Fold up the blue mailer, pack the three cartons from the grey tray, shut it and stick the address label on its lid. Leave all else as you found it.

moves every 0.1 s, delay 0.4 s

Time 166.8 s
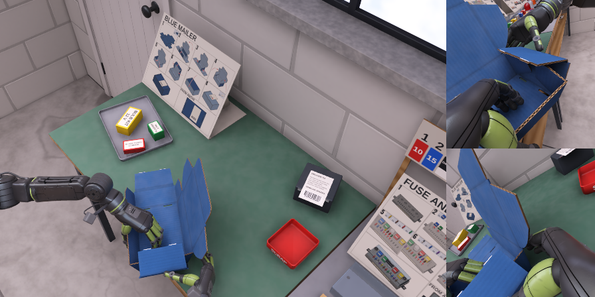C551 R475778373430532564570512570096t515490624i521597627m504604625r488604622l472603603e447778266 L443790391505594467402512519065t516495624i521415626m505416625r488413621l473417609e342757417

R494499502500499498500i500496501 L499503497499498503500m500499500
R501499501500495499500i500494502 L499503494499495503500
R505499501500493499500i500492503e517493502 L500504490499493503500
R507499500500491500500i500492503 L501504488499491503500e500502498
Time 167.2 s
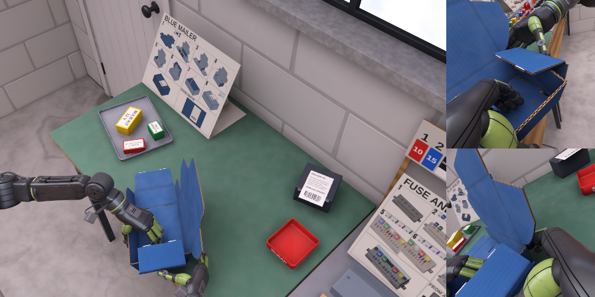C551 R471778374436536567574509566096t515488623i521603625m504606625r488606622l472602604e443780264 L443790391504594467402511519065t516495624i521415626m504416625r488414621l473417609e343757418

R508500499500490500500i500494502 L502504486499490502500
R508500500500489500500i500495501 L502504486500490502500
R509499501500489500500t501502500i500497500 L503504486500489502500
R508499501500490500500i500499500 L503504487499489502500
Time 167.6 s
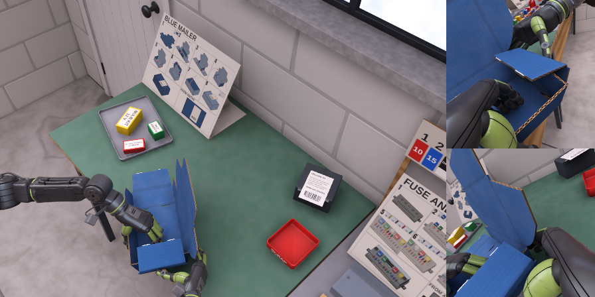C551 R470778375434539565572507569096t515487622i521601625m504606625r488607622l473601604e446779265 L443790390505594467401510512066t515496624i521414626m504416625r488418621l473417609e343758417

R507499501500491500500 L503504488499490502500
R505499501500493500500t500502501 L501504490500493502500
Rt500503501i500499500 L500504494
Rt501505501 L499504497499499502500
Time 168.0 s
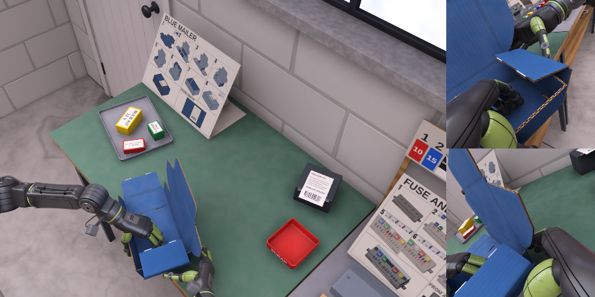C551 R474778375425538554560507579096t515487622i521598626m504606625r488607622l473601604e453775269 L445790386510594468401510498066t514496624i521414626m504415625r488420621l473417610e342760415

Rt501504501
hold
hold
hold
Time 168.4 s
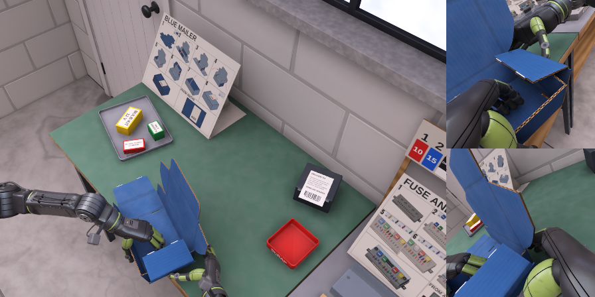C551 R476778375420538546552507585096t515488623i521598626m504606625r488607622l473601604e457773273 L446790383513594469401510488066t514496624i521414626m504415625r488420621l473417610e343762413

R499499499
hold
R499499499t500501500i501498501
Ri501497501
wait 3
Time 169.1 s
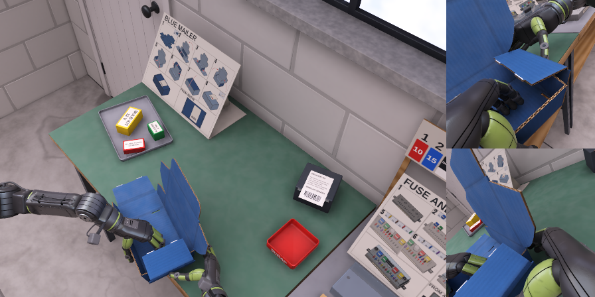C551 R476778375420538546552507585096t516491623i521599626m504606625r488607622l472601604e457773273 L446790383513594469401510488066t514496624i521414626m504415625r488419621l473417610e343762413

Rt500501500
Ri500498500
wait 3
Ri500496501
hold
Ri500495501
hold
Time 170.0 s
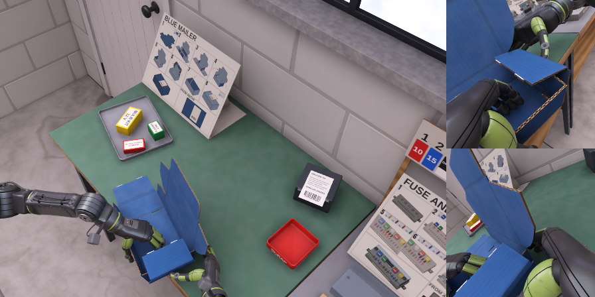C551 R476778375420538546552507585096t515492623i521599626m504606625r488607622l472602604e457773273 L446790383513594469401510488066t514496624i521414626m504415625r488419621l473417610e343762413

hold
Ri500495502
hold
Ri500495501
Ri500496500
Ri500499500
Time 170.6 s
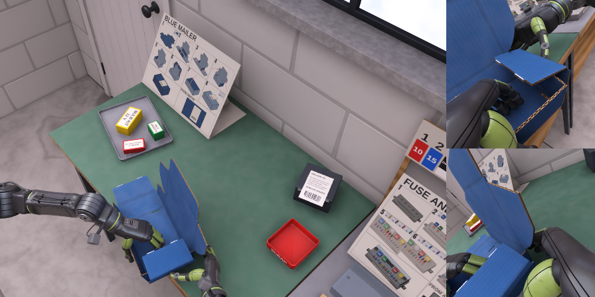C551 R476778375420538546552507585096t515491623i521598626m504606625r488607622l472602604e457773273 L446790383513594469401510488066t514496624i521414626m504415625r488419621l473417610e343762413

Ri500504499
Ri501507498
Ri501509497
Ri501509497
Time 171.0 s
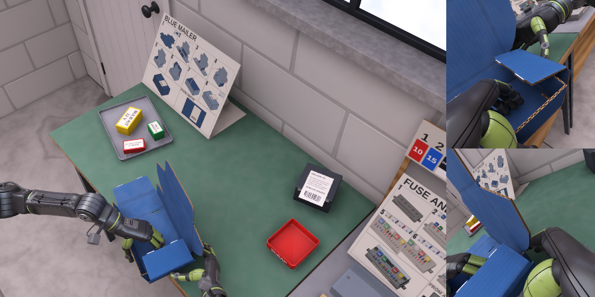C551 R476778375420538546553507585093t515491623i521593628m504606625r488607622l472602603e457773273 L446790383513594469401510488066t514496624i521414626m504415625r488419621l473417610e343762413

Ri500510497
Ri500509497
Ri500508497
hold
